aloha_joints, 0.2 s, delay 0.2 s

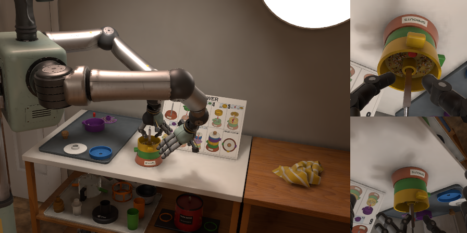R joints 96 30 -125 81 -30 30 -32, 604 -86 168, -4 54 -84, -100 -7 0, 126, tips 0 -75 145, 23 74 147, 0 74 147, -23 74 147. L joints 97 1 -123 77 -74 2 146, 579 85 156, 13 30 -94, -94 35 -2, 31, tips 0 25 145, 23 -97 134, 0 -24 146, -23 -94 136. Torso joints 844. Base. Camera -217 -1292 937, 51 76 -39, 84 -53 6
[1.692, 0.011, -2.152, 1.348, -1.297, 0.034, 2.553, 0.25, 0.000, 0.025, 0.145, 0.023, -0.097, 0.134, 0.000, -0.024, 0.146, -0.023, -0.094, 0.136, 1.671, 0.522, -2.189, 1.407, -0.531, 0.522, -0.563, 1.00, 0.000, -0.075, 0.145, 0.023, 0.074, 0.147, 0.000, 0.074, 0.147, -0.023, 0.074, 0.147, 0.844, 0.000, 0.000, 0.000]

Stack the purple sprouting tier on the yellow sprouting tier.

[1.692, 0.011, -2.152, 1.348, -1.297, 0.034, 2.552, 0.32, 0.000, 0.033, 0.148, 0.023, -0.097, 0.133, 0.000, -0.032, 0.148, -0.023, -0.097, 0.133, 1.671, 0.522, -2.189, 1.408, -0.531, 0.522, -0.563, 1.00, 0.000, -0.075, 0.145, 0.023, 0.074, 0.147, 0.000, 0.074, 0.147, -0.023, 0.074, 0.147, 0.844, 0.000, 0.000, 0.000]
